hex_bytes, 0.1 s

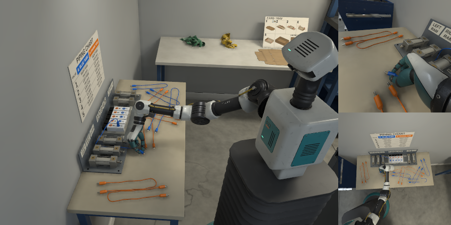R -132 990 945, 33 88 -34, -72 0 -70, 0, tips 16 36 124, 16 59 125, 6 43 67, -10 40 59, -21 39 53. Base. Camera 1864, 1 61 79, 100 -2 0

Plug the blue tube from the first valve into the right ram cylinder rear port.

80D80D7E17E7805832FFF8018357E68047CC7E78018017E88008008007FA80A7F1800800800
